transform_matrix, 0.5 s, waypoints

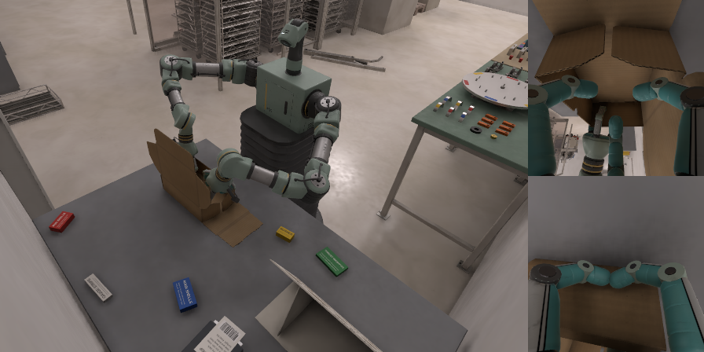R 497 -133 17, 17 16 -97, -88 47 -8, 9, tips 0 -15 128, 7 -3 125, -13 7 130. L 532 98 99, 1 -47 -88, 86 45 -23, 45, tips 0 30 134, 29 -14 134, -25 -15 133. Base. Camera 1033 838 976, -54 -51 -67, -72 69 5
right matrix: -0.444 -0.880 0.171 0.497 -0.868 0.469 0.161 -0.133 -0.222 -0.077 -0.972 0.017; gripper: 0.009; thumb: 0.000 -0.015 0.128; index: 0.007 -0.003 0.125; middle: -0.013 0.007 0.130
left matrix: -0.505 0.863 0.006 0.532 0.759 0.447 -0.474 0.098 -0.412 -0.235 -0.881 0.099; gripper: 0.045; thumb: 0.000 0.030 0.134; index: 0.029 -0.014 0.134; middle: -0.025 -0.015 0.133
base: 0.000 0.000 0.000

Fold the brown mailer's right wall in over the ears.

right matrix: -0.439 -0.882 0.169 0.497 -0.870 0.465 0.163 -0.133 -0.223 -0.075 -0.972 0.015; gripper: 0.000; thumb: 0.000 -0.009 0.124; index: -0.003 -0.002 0.120; middle: 0.005 -0.003 0.116
left matrix: -0.508 0.861 0.015 0.546 0.713 0.431 -0.553 -0.003 -0.483 -0.271 -0.833 0.102; gripper: 0.028; thumb: 0.000 0.020 0.132; index: 0.020 -0.012 0.133; middle: -0.018 -0.010 0.133
